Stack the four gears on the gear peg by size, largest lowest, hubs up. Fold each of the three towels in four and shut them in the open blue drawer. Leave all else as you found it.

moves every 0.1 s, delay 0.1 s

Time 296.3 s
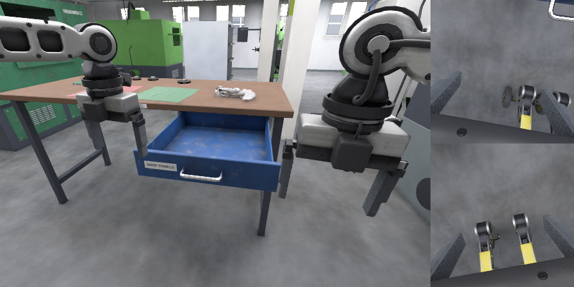C528 R541555307500600500596500470110e599510266 L445556347500600500596500471110e401499290 E518528

hold
R500499500 L500499500
R500495500e500495500 L500495500e500495500
R500490500e500490500 L500490500e500490500
R500485500e500485500 L500485500e500485500
R500482500e500482500 L500482500e500482500
R500477500e500479500 L500477500e500479500
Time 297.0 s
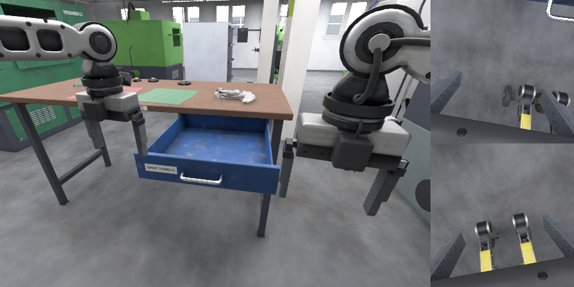C528 R541555307500600500596500470110e599510266 L445555347500600500596500471110e401499290 E518528

R500473500e499476500 L500473500e501477499
R500476500e499477500 L500476500e501478500
R500480500e500479500 L500479500e500479500
R500481500e500480500 L500481500e500479500
R500479500e500480500 L500480500e500479500
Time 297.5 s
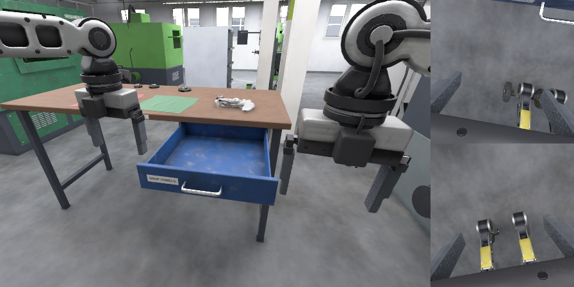C528 R541553307500600500596500471110e599509265 L445554347500600500596500471110e401499290 E518528

R500478500e500479500 L500478500e500479500
R500480500e500479500 L500479500e500479500
R500480500e500479500 L500480500e500479500
R500480500e500480500 L500480500e500479500
R500478500e500479500 L500479500e500479500
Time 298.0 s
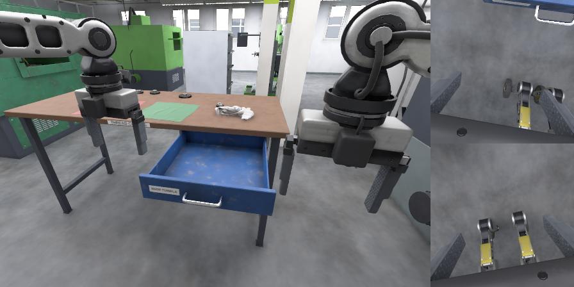C528 R541553307500600500596500471110e599509265 L445554347500600500596500471110e401498290 E518528

R500480500e500479500 L500480500e500480500
R500481500e500480500 L500481500e500480500
R500480500e500480500 L500480500e500480500
R500479500e500480500 L500479500e500480500
R500480500e500480500 L500480500e500480500
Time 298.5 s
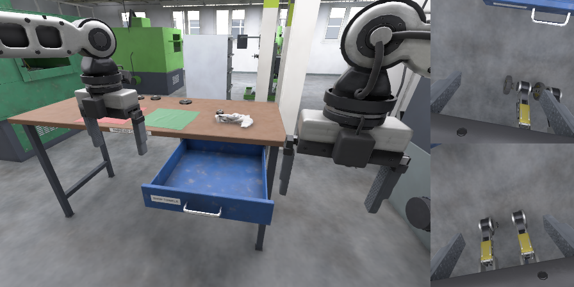C528 R541553307500600500596500470110e599509265 L445554347500600500596500471110e402498290 E518528

R500481500e500480500 L500481500e500480500
R500480500e500480500 L500480500e500480500
R500480500e500480500 L500480500e500480500
R500480500e500480500 L500480500e500480500
R500480500e500480500 L500480500e500480500
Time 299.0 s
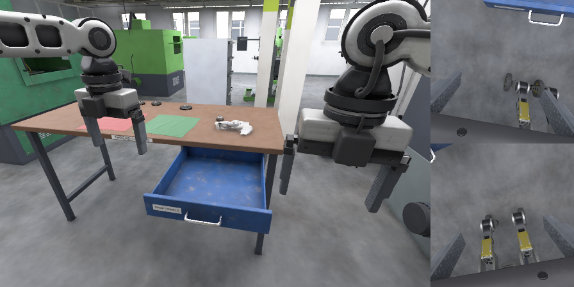C528 R541553307500600500596500471110e599509265 L445554347500600500596500470110e402498290 E518528

R500481500e500480500 L500481500e500480500
R500482500e500481500 L500482500e499481500
R500485500e501483501 L500485500e499482501
R500490500e501487501 L500490500e499486501
R500496500 L500496500
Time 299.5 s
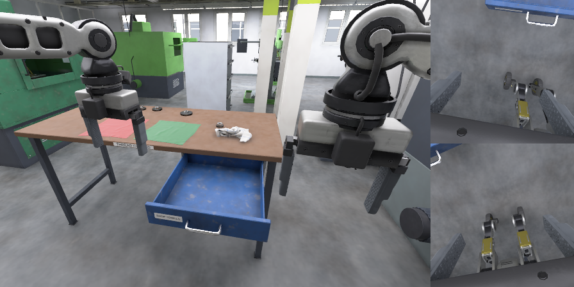C528 R541554307500600500596500470110e599510266 L445555347500600500596500471110e401499290 E518528

hold
hold
hold
hold
hold
B501500502
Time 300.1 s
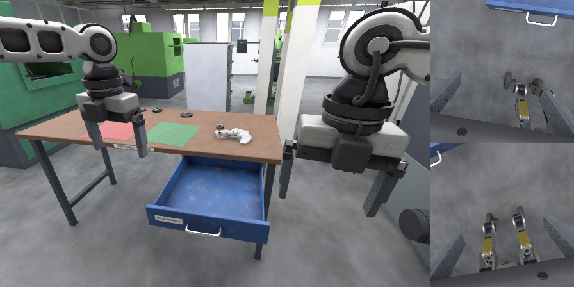C528 R541555307500600500596500470110e599510266 L445556347500600500596500470110e401499290 E518528

B503500507
B506500514
B510500520
L499500500 B513500526
B516501533
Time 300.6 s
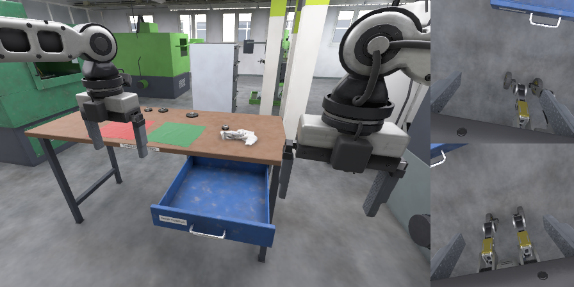C528 R541555307500600500596500470110e599510266 L445556347500600500596500470110e401499290 E518528

B519501539
B522501545
R499500501 B524501550
B526501555
L499500500 B529501560
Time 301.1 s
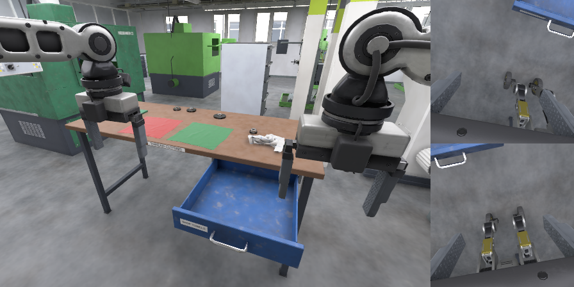C528 R541555308500600500596500470110e599510266 L445556347500600500596500470110e401499290 E518528

B531502564
B533502569
B534503573
L499500500 B536503576
B538503578
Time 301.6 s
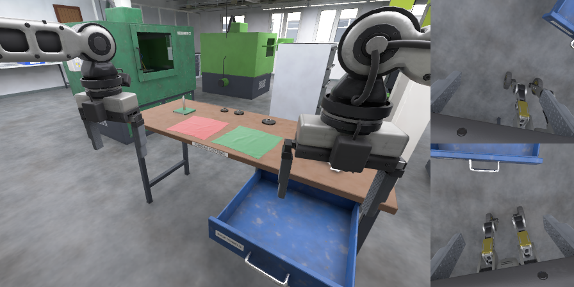C528 R541555308500600500596500470110e599510266 L445556347500600500596500471110e401499290 E518528

B539502581
L500500500 B540503583
R499499500 B540503584
B541503585
R499500500 B541503586
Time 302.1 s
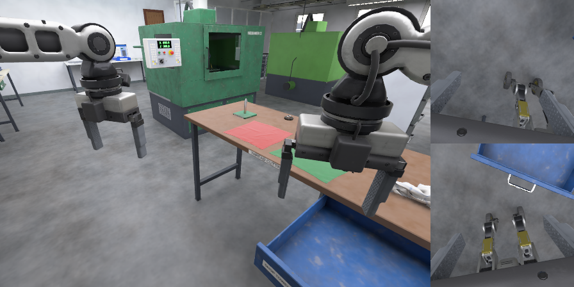C528 R540555308500600500596500470110e598510266 L445556347500600500596500471110e401499290 E518528

B541504586
B540504585
B540503584
B540503583
B539503581
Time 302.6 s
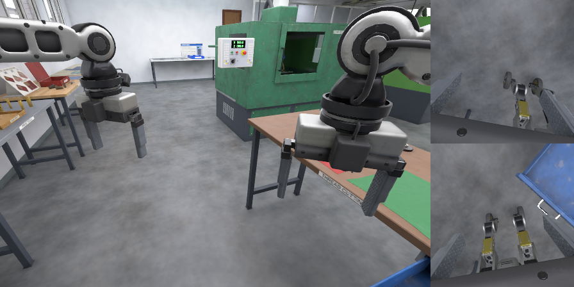C528 R540555308500600500596500471110e599510266 L445556347500600500596500471110e401499289 E518528

B537502578
B535502575
B534502571
B533502568
B531502564
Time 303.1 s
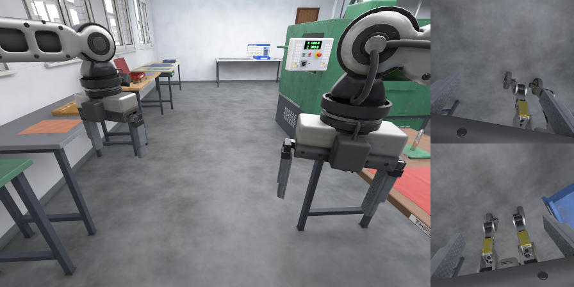C528 R540555308500600500596500470110e598510266 L445556347500600500596500471110e401499290 E518528

B528502559
B525501553
B523501548
R501500499 L501500500 B521501543
R501500500 B518501537
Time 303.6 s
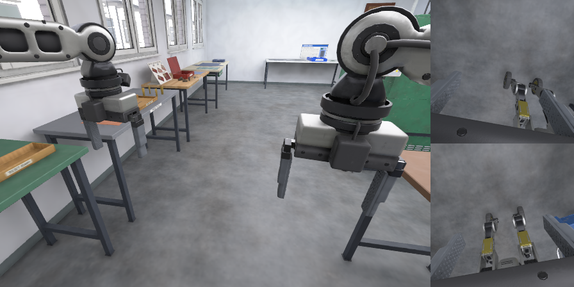C528 R540555308500600500596500470110e599510266 L445556347500600500596500470110e401499290 E518528

B515500531
B512500525
L501499500 B508500519
B505500512
R500500499
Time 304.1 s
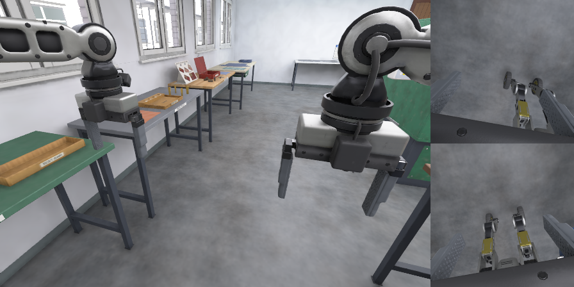C528 R541555308500600500596500470110e599510266 L445556347500600500596500471110e401499290 E518528

R501500499 L501500499 B503500499
B507500494
B512500490
B518500485
B523500479
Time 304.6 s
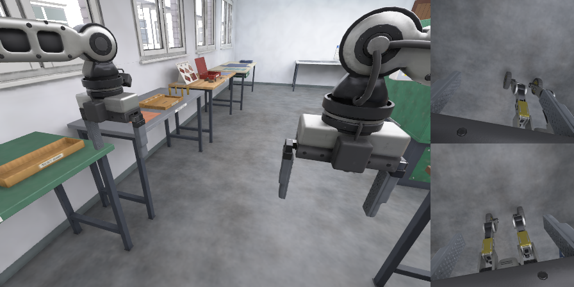C528 R541555307500600500596500470110e599510266 L446556347500600500596500470110e401499290 E518528

L501500501 B528499474
B533499470
R501500500 B539499466
B543499462
B547498458
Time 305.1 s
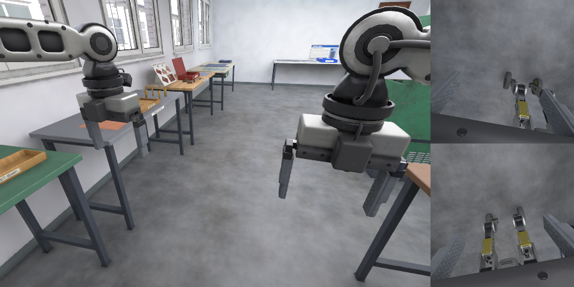C528 R541555307500600500596500470110e599510266 L446556347500600500596500470110e401499290 E518528

B551497454
B555497450
L501500501 B559497446
L501500501 B562497444
B565497441
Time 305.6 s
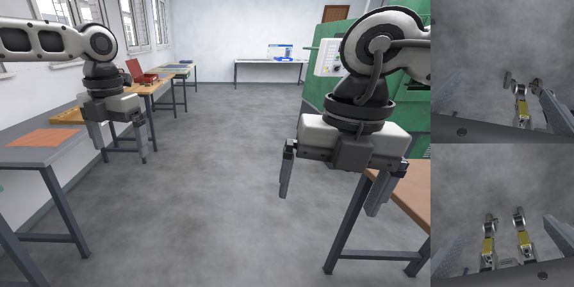C528 R541555307500600500596500470110e599510266 L446556347500600500596500471110e402499290 E518528

B567496439
R501500500 B570496437
L501500500 B572496436
B573496434
B574495433
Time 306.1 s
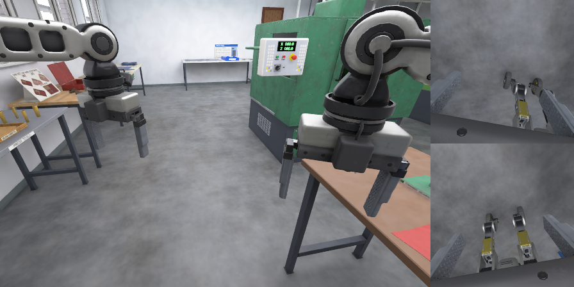C528 R541555307500600500596500470110e599510266 L446556347500600500596500470110e402499290 E518528

B574495432
B575495432
B575495432
B574495433
B573496433
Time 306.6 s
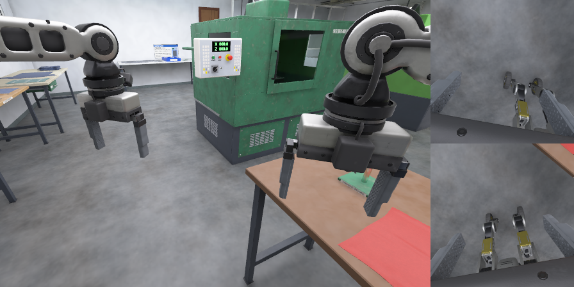C528 R541555307500600500596500470110e599510265 L446556347500600500596500470110e402499290 E518528

B572496434
B571496436
B568496439
B566496441
B563497443
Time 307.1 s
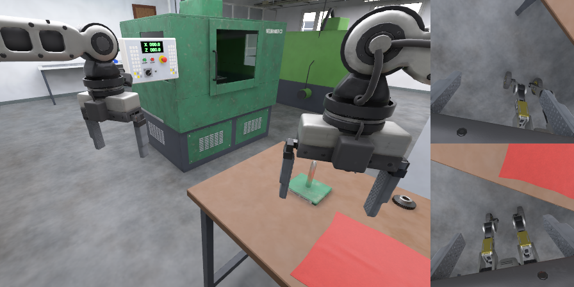C528 R541555307500600500596500470110e599510265 L446556347500600500596500470110e402499290 E518528

B560497446
B556497449
B552498452
B548498456
L499500499 B544499460
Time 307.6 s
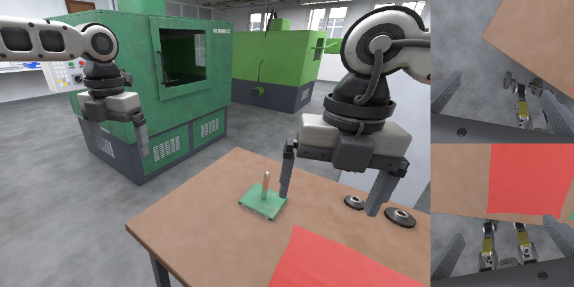C528 R541555307500600500596500470110e599510265 L446556347500600500596500470110e401499290 E518528

B539499464
B535499469
B530499474
B524500478
R499500500 B519500482
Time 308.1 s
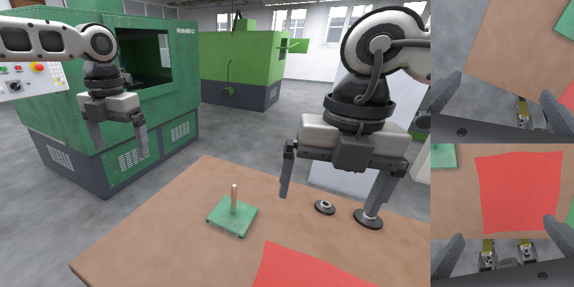C528 R541555307500600500596500470110e599510265 L446556347500600500596500470110e401499290 E518528

L498499498 B514500487
B509500493
hold
hold
hold
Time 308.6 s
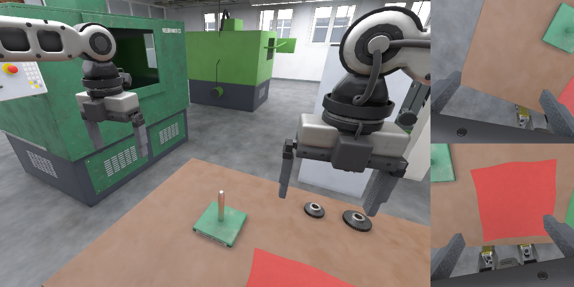C528 R541555307500600500596500470110e599510265 L445556347500600500596500470110e401499290 E518528

hold
hold
E497502
E479514
E449534
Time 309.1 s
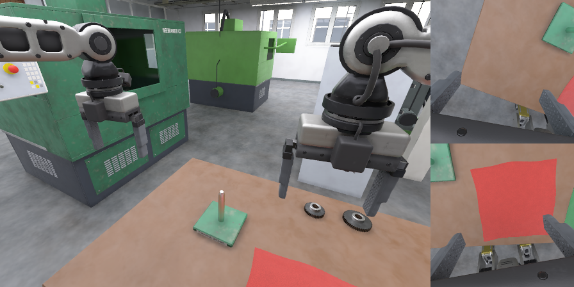C528 R541555308500600500596500471110e599510266 L445556347500600500596500471110e401499290 E518528

E416556
E393571
E389574
E404564
E436543
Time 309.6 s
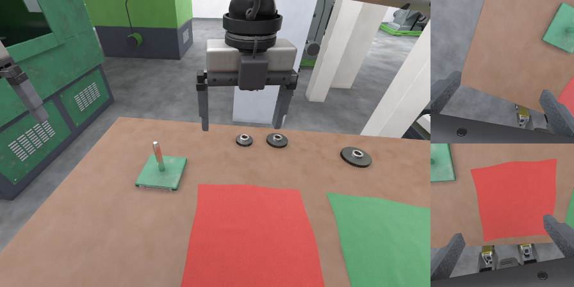C544 R504549320500600500599500512110e574504305 L401549317500600500599500512110e384493247 E494543

hold
hold
hold
hold
hold
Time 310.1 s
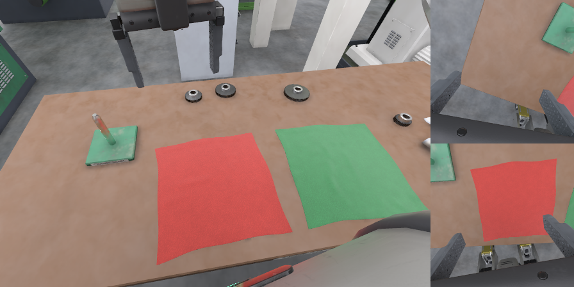C552 R484546320500600500594500533110e556501322 L384546295500600500594500533110e383490223 E481552

hold
R505503504501500500500
R512507510502501500496
R522513518504502501500
R530518525506502502496
R538523531508503502500
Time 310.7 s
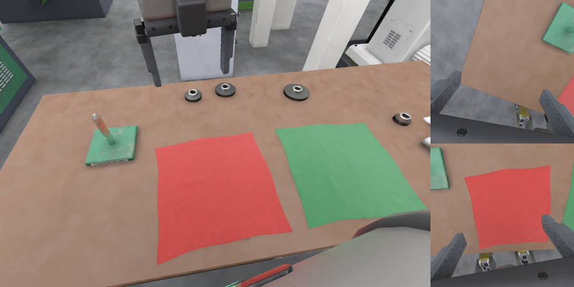C552 R491550326499600505595500532102e561503322 L384546295500600500594500533110e383490223 E481552

R544526536509504501496
R547527539509504502500e545517488
R547528539509504502496e544517485
R547528539510504502500e540518483
R547528538510503501496e537517481
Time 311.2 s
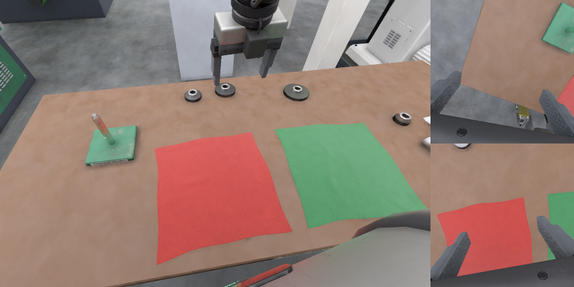C552 R514564346496598521597499525094e584512317 L384546295500600500594500533110e382490223 E481552

R547527539510504501500
R547527539510504502496
R548527539510504502500
R548527539510504502496
R547527539510504502500
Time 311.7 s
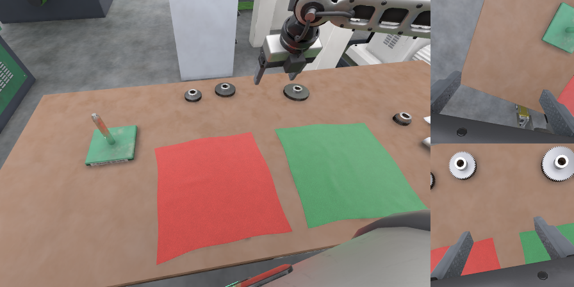C552 R540579367495592538598498518082e601522307 L384546295500600500594500533110e382490223 E481552

R547527539510504502496
R547527539510504502500
R546526538510504502496
R541523534509503501500e501505499
R534519528507503501500
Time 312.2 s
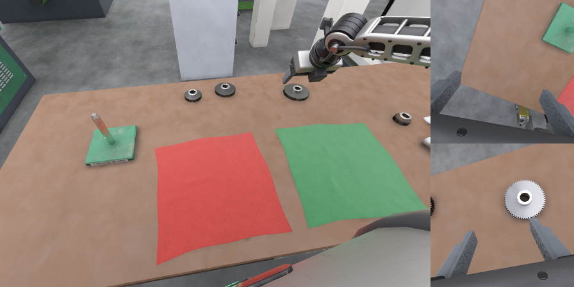C552 R565593388495584554599499511074e607528301 L384546295500600500594500533110e383490223 E481552

R523513521505502501500
R515509514504501501500
R506503507502501501500
hold
R499499501
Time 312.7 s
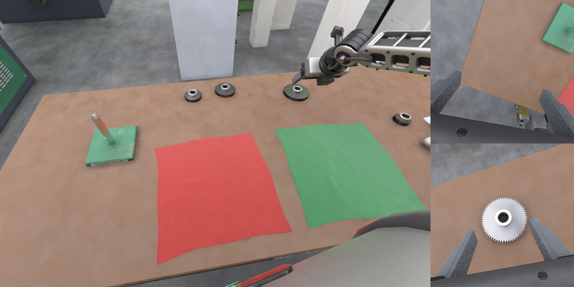C552 R574599396495580560600500508074e607530302 L384546295500600500594500533110e382490223 E481552

hold
R500501501
R499504502
R499508505500500500490
R500515509
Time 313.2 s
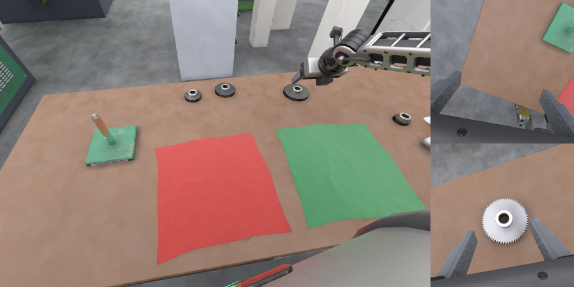C552 R574600397495580560600500508073e606530302 L384546295500600500594500533110e382490223 E481552

R500521511500500500494
R499522513
R500521513500500500495
R500517511
R500512509
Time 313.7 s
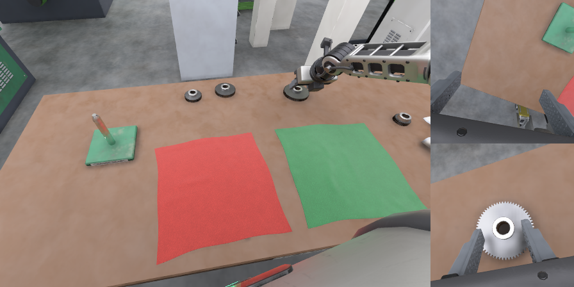C552 R574611403495580560600500508053e599535308 L384546295500600500594500533110e383490223 E481552

R500508506
R500505504
hold
hold
hold
R500500500500500500460
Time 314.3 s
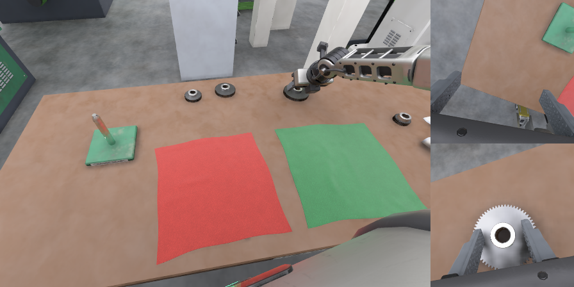C552 R574614405495580560600500508053e596538311 L384546295500600500594500533110e383490223 E481552

R500500500500500500460
R500500500500500500460
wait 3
R498494499
R495487498500499500500
R486478496501498500500
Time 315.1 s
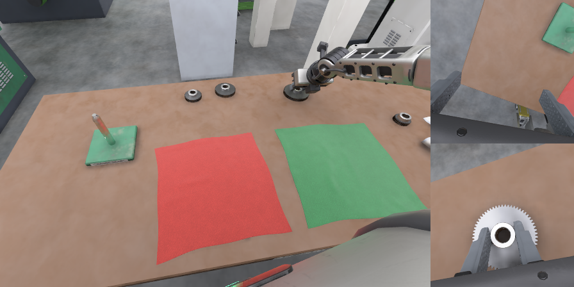C553 R574614405495580559600500508033e596537310 L384546295500600500594500533110e382490223 E481552

R475474491501496500500
R461473485501494500500
R449476480501493501500
R441480477500492501500e497491504
R438484475500491500500e492492507
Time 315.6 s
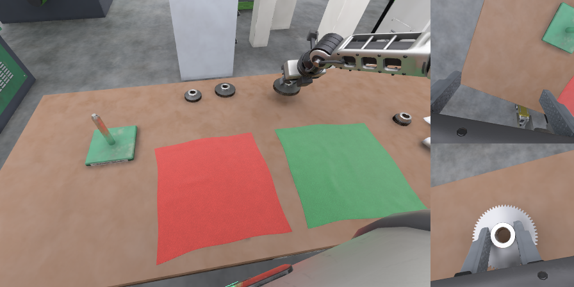C553 R558602399490580559599500516033e599532309 L384546295500600500594500533110e382490223 E481552

R437485474500490500500e489495509
R436485474500490501500e484497512
R437486475500490500500e480498514
R436485475501491500500e477496515
R437485474501491501500e473495516
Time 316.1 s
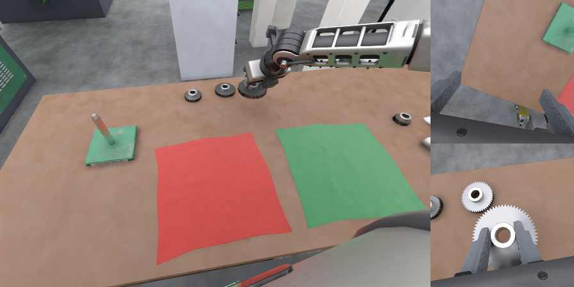C553 R525595385481580556594500533033e592530314 L384546295500600500594500533110e382490223 E481552

R437485474500490501500
R437485474500490500500
R437485474500491500500
R438485474501491501500
R438485474501490501500
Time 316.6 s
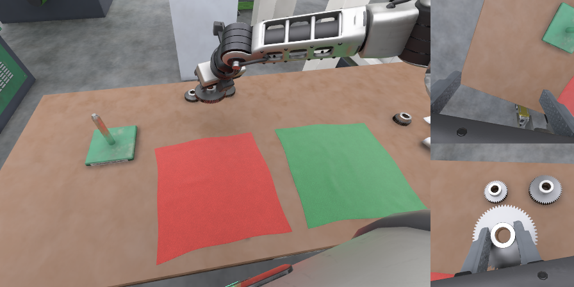C553 R491588371471580552587500549033e574527322 L384546295500600500594500533110e383490223 E481552

R438486474500490500500
R437485474500491500500
R438486473500491501500
R438486473500490501500
R439489474501490500500
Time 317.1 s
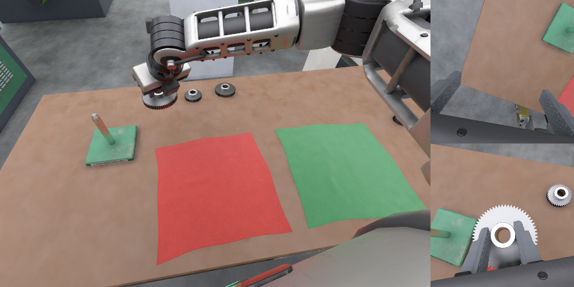C553 R457581357462580546578500563033e549526326 L384546295500600500594500533110e383490223 E481552

R439493474501491500500
R446497477500492501500
R455499480500493501500
R468500487501495501500
R480500491
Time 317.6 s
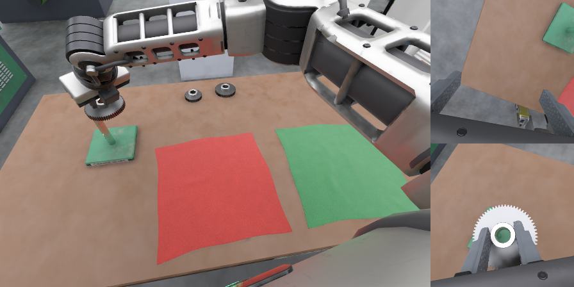C552 R427579344455580540567500574033e524526321 L384546295500600500594500533110e383490223 E481552

R491500496500499500500
hold
hold
hold
R501500500
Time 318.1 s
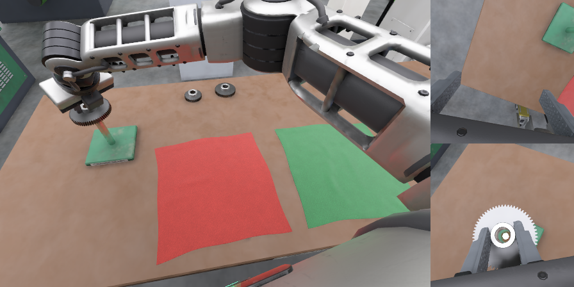C553 R421579341454580539565500576033e518527318 L384546295500600500594500533110e383490223 E481552

R501502500
R501506501
R501510501
R501514500
R500517499
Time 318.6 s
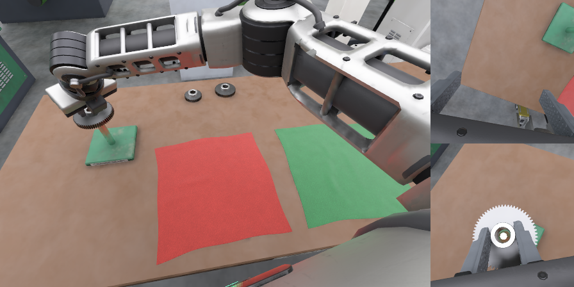C553 R422584342454580539565500576033e518529318 L384546295500600500594500533110e383490223 E481552

R501523500
R501526500
R501529500
R501529500
R501528500
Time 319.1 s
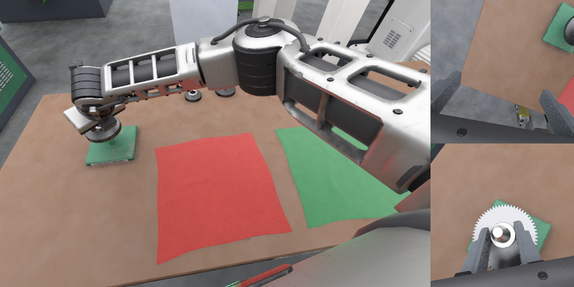C552 R422598341454580539565500576033e517536317 L384546295500600500594500533110e383490223 E481552

R501525500
R501519500
R501513500
R501507500
R501503500
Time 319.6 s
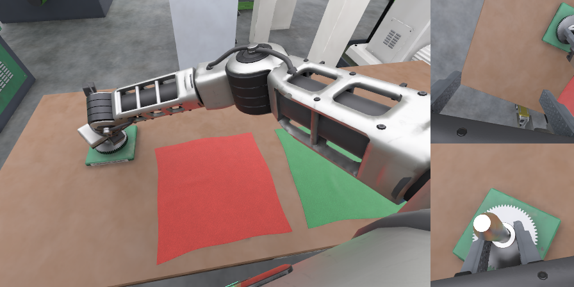C552 R422610341454580539565500576033e515543315 L384546295500600500594500533110e383490223 E481552

R501500500
R501501500500500500525
hold
hold
hold
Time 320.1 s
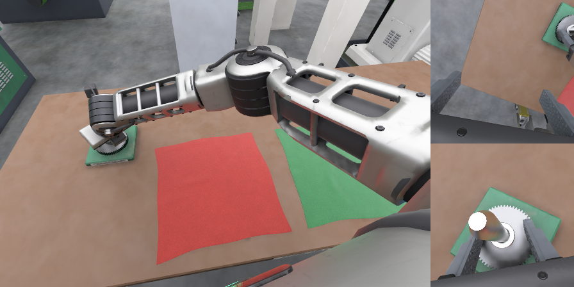C552 R422610342454580539565500576058e515544314 L384546295500600500594500533110e382490223 E481552

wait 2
R500500500
hold
R500496500
R500488500
R500476500
R499463500
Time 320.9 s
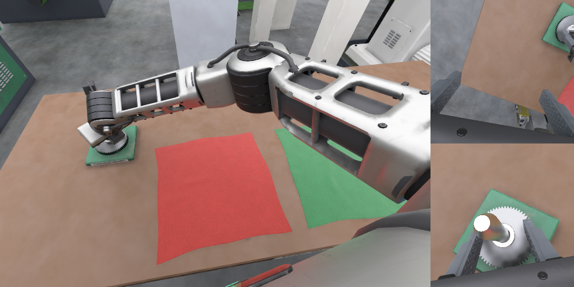C552 R422607342454580539565500576058e516543315 L384546295500600500594500533110e383490223 E481552

R501453501
R505447503500501500500
R514451509500502500503
R524461516500503500500
R536475524500505500500
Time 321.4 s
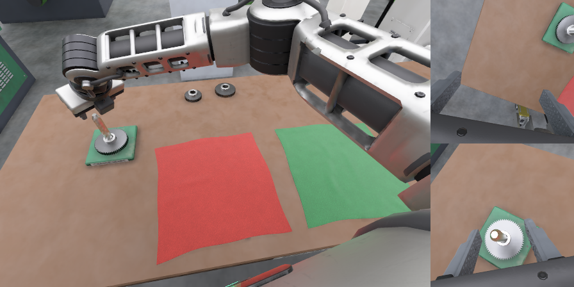C552 R426582344455580540566500575061e521529320 L384546295500600500594500533110e383490223 E481552

R547488530500507500500
R553496535500508500503
R556500537500508500500
R557500537500508499500
R558500537500508499500
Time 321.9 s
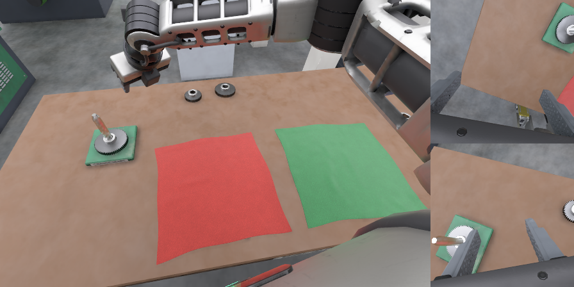C552 R452577362460580546575500566064e542524326 L384546295500600500594500533110e383490223 E481552

R558500537500508500505
R558501537500509500500
R558501537499509500500
R557500537499508500500
R556501536500508500504
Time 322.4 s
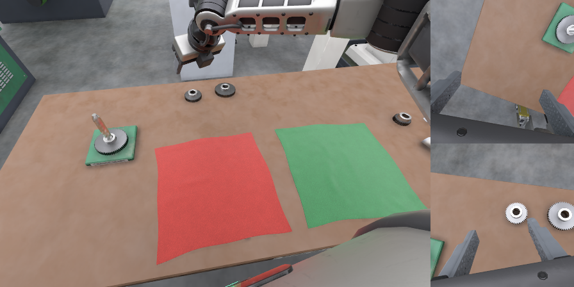C552 R483577382468580551585501553069e564524325 L384546295500600500594500533110e383490223 E481552

R554505534501508499500
R547513530500508499500
R536525523500508500500
R525534515500508500500
R514540508500507500500
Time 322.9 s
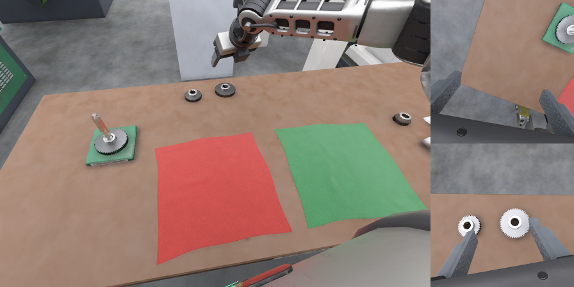C552 R507585398476580555592500540073e575528322 L384546295500600500594500533110e382490223 E481552

R506536504501505500500
R501527501501503500500
R500515500500502500500
R500506500
hold
